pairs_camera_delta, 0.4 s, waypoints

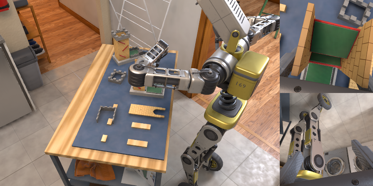R 579 -288 1625, 7 97 24, 92 -16 36, 95. L 21 -117 1363, -44 59 67, 17 -68 71, 95. Base. Camera 1001, 0 -72 -69

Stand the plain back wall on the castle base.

R: position x=+0 y=+0 z=+0 | L: position x=+49 y=-39 z=-37 rotation rx=+3.1 ry=+2.2 rz=-6.0 | base forward=+0 left=+0 turn_left=+0.0
